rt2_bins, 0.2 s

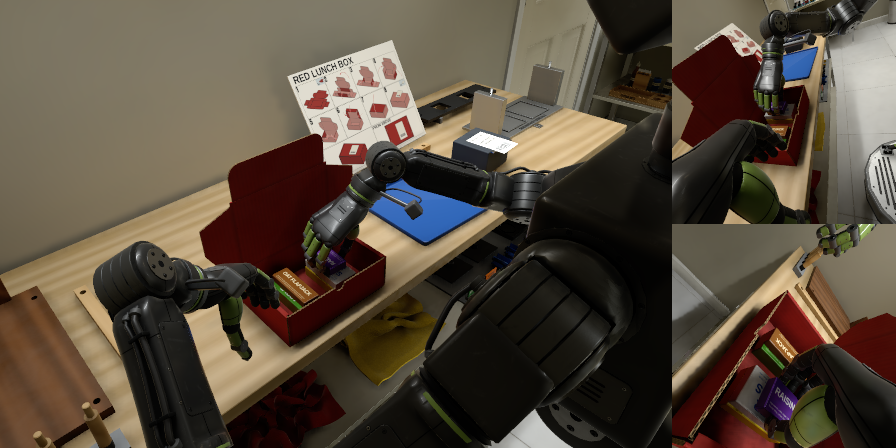R 504 41 861, 26 1 -97, 3 100 1, 37, tips 15 20 124, 21 72 126, 4 72 126, -13 68 121, -27 68 110. L 378 291 961, -18 -21 -96, -51 85 -8, 75, tips 15 -1 124, 21 -92 125, 4 -91 125, -12 -92 122, -27 -93 108. Base. Camera -67 532 1482, 61 -54 -58, -68 -74 -3

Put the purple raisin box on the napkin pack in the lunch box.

0 128 128 128 128 128 128 196 128 121 130 128 132 129 128 131 129 128 129 127 128 128 128 128 128 128 128 128 128 57 128 128 128 128 128 128 128 128 128 128 128 128 128 128 128 128 128 128
